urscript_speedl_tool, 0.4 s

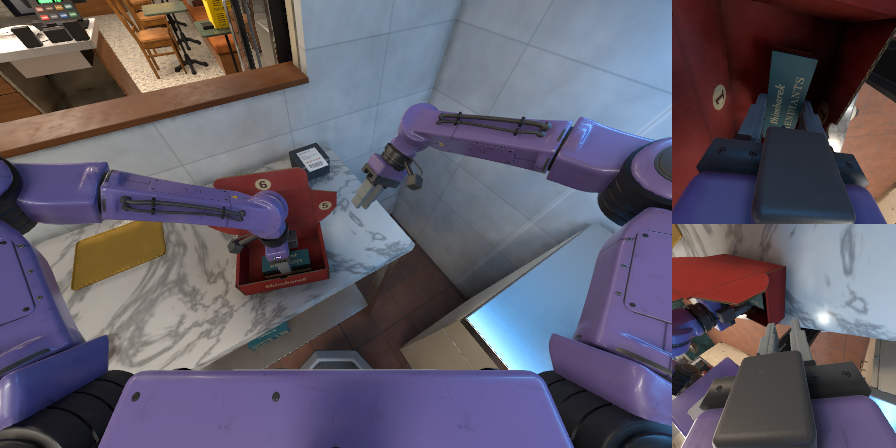R 65 439 375, -51 82 -26, 73 57 36, 21. L -141 562 273, 0 100 0, 20 0 -98, 47. Base. Head 0 55. Camera 612, 0 82 57, 100 0 0

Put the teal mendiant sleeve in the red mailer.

speedl(in_tool([0.000, 0.000, 0.000, 0.00, 0.00, 0.00]), a=5) # right
rq_move(199) # right
speedl(in_tool([0.000, 0.001, -0.008, 0.00, 0.00, 0.00]), a=5) # left
rq_move(83) # left
set_base([0.000, 0.000, 0.000])
set_head([0.00, 0.00])
